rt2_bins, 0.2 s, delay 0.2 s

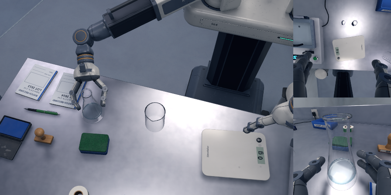R 599 -519 62, 85 38 -37, 41 -91 1, 69, tips 0 -46 146, 12 39 147, -12 41 147. L 668 60 294, 0 0 -100, 0 -100 0, 126, tips 0 75 145, 12 -74 147, -12 -74 147. Camera 1070 -154 1017, -50 -16 -85, -29 96 -1

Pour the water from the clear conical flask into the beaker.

0 128 128 128 128 128 128 143 128 131 128 128 126 128 128 126 128 128 128 128 128 128 128 0 128 128 128 128 128 128 128 128 128
